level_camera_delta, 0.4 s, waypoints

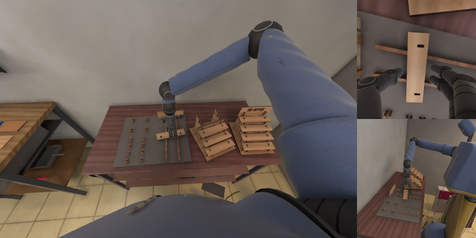R -51 731 468, 1 100 -2, 22 -2 -97, 66, tips 0 -45 176, 15 44 178, -15 43 178. Camera 794, 0 78 62, 100 0 0

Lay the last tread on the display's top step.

R496522499500500500501t500500500i500500500m500500500
